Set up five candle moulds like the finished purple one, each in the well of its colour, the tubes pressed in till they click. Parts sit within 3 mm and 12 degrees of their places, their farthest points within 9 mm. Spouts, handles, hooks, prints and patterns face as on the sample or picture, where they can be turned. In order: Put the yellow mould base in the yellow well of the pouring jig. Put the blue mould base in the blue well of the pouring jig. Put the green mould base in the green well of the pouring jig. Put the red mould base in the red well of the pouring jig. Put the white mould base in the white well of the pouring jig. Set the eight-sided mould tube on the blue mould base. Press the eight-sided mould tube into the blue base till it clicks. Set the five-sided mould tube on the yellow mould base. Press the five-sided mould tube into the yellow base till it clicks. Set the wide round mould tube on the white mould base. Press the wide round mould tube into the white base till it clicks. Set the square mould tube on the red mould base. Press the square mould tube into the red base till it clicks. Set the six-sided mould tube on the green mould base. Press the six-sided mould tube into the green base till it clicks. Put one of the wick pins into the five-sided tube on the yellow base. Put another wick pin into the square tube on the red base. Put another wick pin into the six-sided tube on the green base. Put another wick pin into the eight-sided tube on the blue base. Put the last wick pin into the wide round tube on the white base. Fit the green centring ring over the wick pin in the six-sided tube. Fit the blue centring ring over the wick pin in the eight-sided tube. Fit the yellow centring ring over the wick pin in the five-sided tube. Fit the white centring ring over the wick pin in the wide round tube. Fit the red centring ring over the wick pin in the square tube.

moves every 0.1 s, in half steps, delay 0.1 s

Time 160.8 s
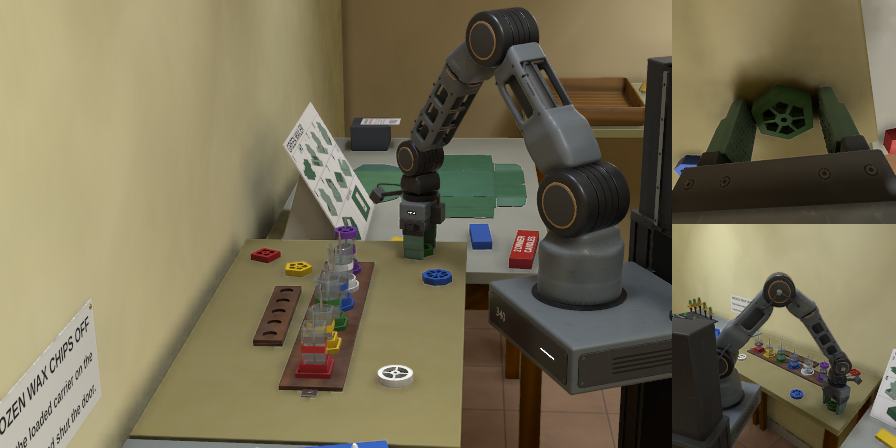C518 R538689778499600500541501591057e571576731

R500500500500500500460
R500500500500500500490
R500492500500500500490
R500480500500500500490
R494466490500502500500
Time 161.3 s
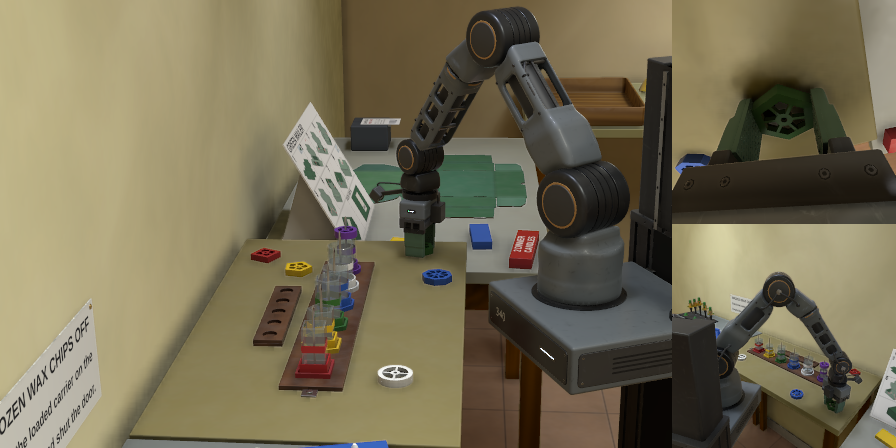C518 R538688778499600500541501591048e571575731

R485450472
R474444448500504500500
R465448426500506500500
R457456414499506498500
R455462410499504498500
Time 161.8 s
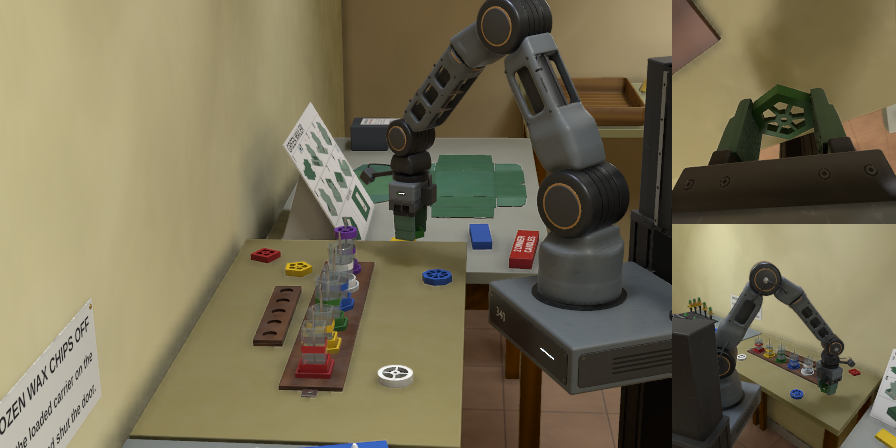C518 R531675765499600500545500589048e574568720

R454464408498504501500
R453466407498506501500
R453466407498506501500
R453466407500506500500
R453464407500506500500
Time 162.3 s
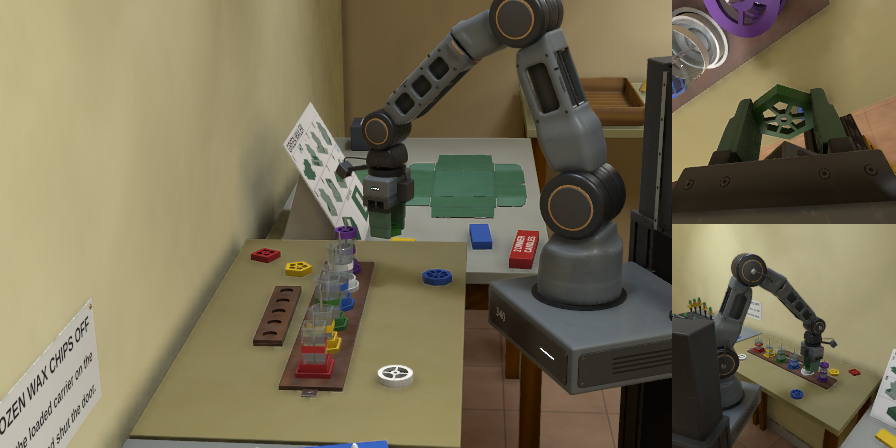C518 R519665739499600500549500587048e576563705

R452464408498506501500
R453466409
R454466408498504501500
R453466407498506501500
R453466407497506499500
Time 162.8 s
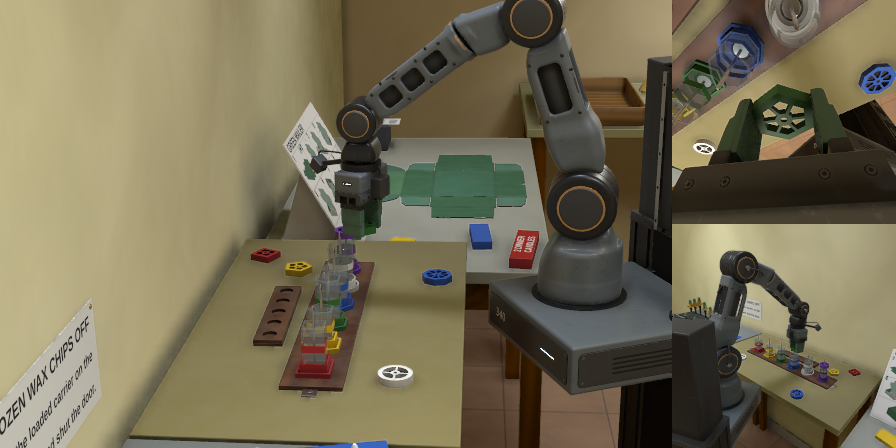C518 R507655713499600500553500585048e578561696

R451472406499506498500
R449480404500506500500
R456500415498506501500
R467526433498506501500
R477540458
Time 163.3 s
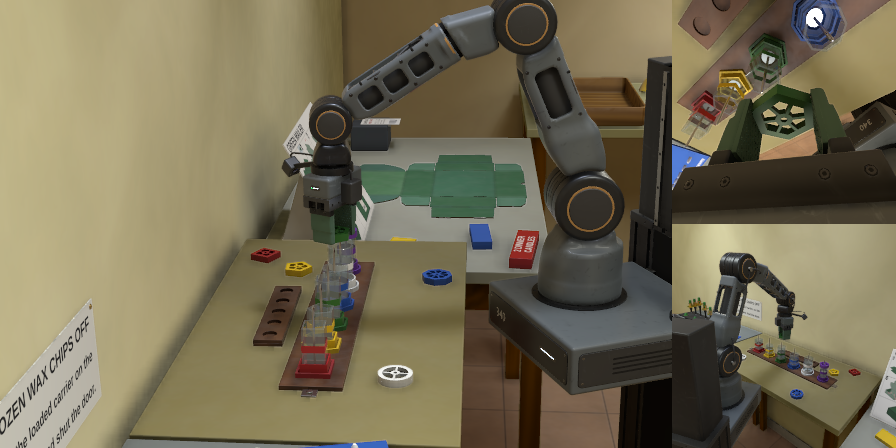C518 R495651688500600500558500581048e572563691

R488540479500504500500
R497528495
hold
hold
hold
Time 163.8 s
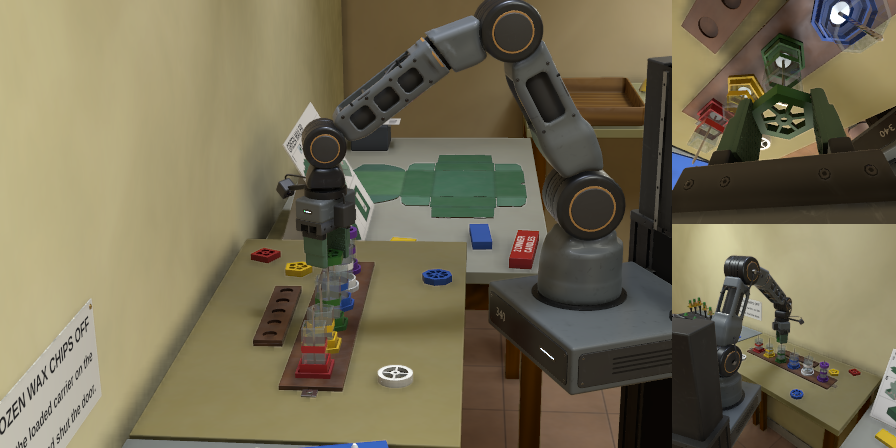C518 R493658684500600500560500580048e566565689

R498510501
R500520500
R500522500
R500520500
R500520500
